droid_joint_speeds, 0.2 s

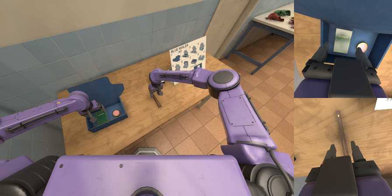R joints 94 12 57 70 -53 -73 46, 564 -63 58, 0 0 -100, 45 -89 0, 50. L joints 120 86 40 134 -90 -85 102, 389 333 111, 19 9 -98, 43 -90 0, 88. Torso joints 777. Base. Head 0 57. Camera 121 0 699, 54 0 -84, 0 -100 0

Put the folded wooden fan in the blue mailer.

[-0.23, -0.06, 0.03, -0.22, -0.12, 0.07, -0.10, 0.47, 0.01, -0.02, 0.01, -0.01, 0.04, -0.01, 0.00, 0.06, -0.008, 0.000, 0.000, 0.00, 0.00, 0.00]
